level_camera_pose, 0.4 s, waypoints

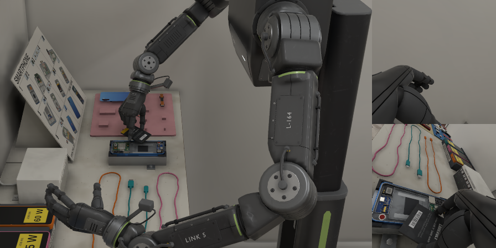R -119 907 1612, 7 100 -3, -46 0 -89, 35, tips 13 11 104, 12 78 107, 5 38 54, -9 35 48, -18 35 44. L -204 722 1040, -43 -17 89, 86 23 46, 81, tips 13 10 103, 18 -89 104, 3 -89 105, -11 -90 102, -24 -88 86. Base. Camera 971, 1 48 88, 100 -3 0
R470727653507600497454500411035t500500500i500500500m500500500r500500500l500500500 L449680510457483589586523546081t500500500i500500500m500500500r500500500l500500500 B500500500

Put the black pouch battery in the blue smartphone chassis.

R474727645505600499489500401019t500507500i500498500
